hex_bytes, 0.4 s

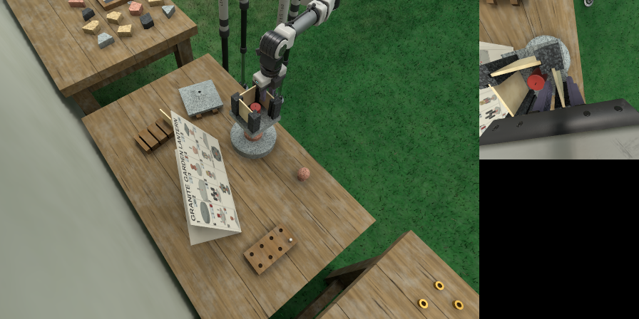R 101 784 677, 0 100 1, 80 -1 60, 29. Base. Camera 1042, 0 89 46, 100 0 0

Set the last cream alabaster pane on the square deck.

8287D0696800800800BD8800800800
